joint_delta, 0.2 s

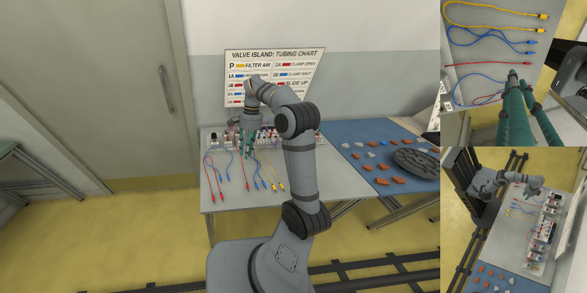R joints 43 -56 28 70 -34 118 12, 486 -2 125, -27 5 -96, -61 -78 13, 28. Torso joints 597. Base. Head -5 44. Camera 22 162 635, 72 -6 -69, -9 -100 0

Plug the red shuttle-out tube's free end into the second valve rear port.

R486548548506489560444500 B500500500
